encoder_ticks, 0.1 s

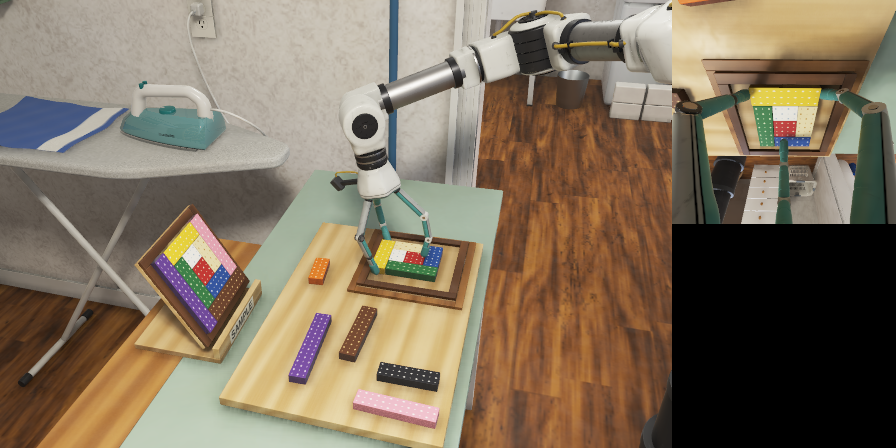R joints 59 62 -76 78 -96 85 -36, 456 -395 51, -23 4 -97, -63 -77 11, 107, tips 0 -61 199, 55 32 199, -48 27 199. Torso joints 413. Base. Camera 421 666 801, 12 -83 -54, -99 -12 -4
2717,2759,1187,2940,959,3020,1644,107,0,-61,199,55,32,199,-48,27,199,413,0,0,2048

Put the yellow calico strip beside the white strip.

2716,2759,1187,2939,959,3019,1642,92,0,-59,199,53,31,200,-48,28,199,413,0,0,2048
